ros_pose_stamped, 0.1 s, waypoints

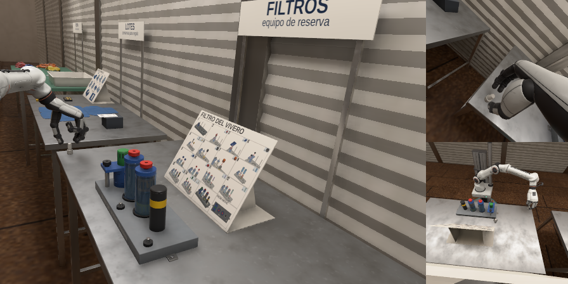R 455 688 68, -1 0 -100, 98 17 -1, 41, tips 21 35 176, 34 98 178, 9 98 178, -14 57 94, -30 55 85. Base. Camera 262 -720 507, 53 79 -29, 84 -53 9
pose: {position: {x: 0.4553, y: 0.6882, z: 0.0683}, orientation: {x: -0.643, y: -0.766, z: 0.004, w: 0.002}}
gripper: {position: 0.0414}
thumb: {thumb_x: 0.0210, thumb_y: 0.0350, thumb_z: 0.1762}
index: {index_x: 0.0335, index_y: 0.0980, index_z: 0.1780}
middle: {middle_x: 0.0089, middle_y: 0.0976, middle_z: 0.1775}
ring: {ring_x: -0.0139, ring_y: 0.0568, ring_z: 0.0940}
little: {little_x: -0.0303, little_y: 0.0552, little_z: 0.0849}
base: {forward: 0.0000, left: 0.0000, turn_left: 0.000}

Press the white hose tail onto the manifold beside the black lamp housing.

pose: {position: {x: 0.4552, y: 0.6885, z: 0.0361}, orientation: {x: -0.643, y: -0.766, z: 0.001, w: 0.004}}
gripper: {position: 0.0418}
thumb: {thumb_x: 0.0209, thumb_y: 0.0359, thumb_z: 0.1762}
index: {index_x: 0.0336, index_y: 0.0971, index_z: 0.1780}
middle: {middle_x: 0.0089, middle_y: 0.0967, middle_z: 0.1776}
ring: {ring_x: -0.0140, ring_y: 0.0569, ring_z: 0.0931}
little: {little_x: -0.0300, little_y: 0.0553, little_z: 0.0850}
base: {forward: -0.0001, left: -0.0003, turn_left: 0.000}
